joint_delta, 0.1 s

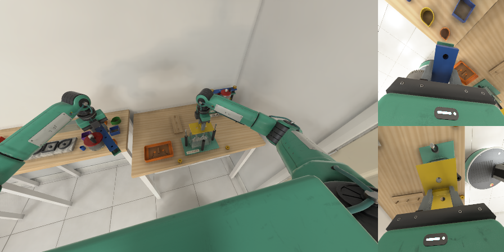R joints 55 36 -60 92 -118 97 135, 619 -217 1002, 0 1 -100, -100 -2 0, 43. L joints 62 46 -61 86 -110 96 65, 655 333 1054, 1 0 -100, 52 -86 0, 36. Torso joints 798. Base. Camera 134 -18 1586, 64 -16 -75, -24 -97 0

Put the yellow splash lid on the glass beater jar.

R495499497495495493498490 L502499501497504505499490 B500500500
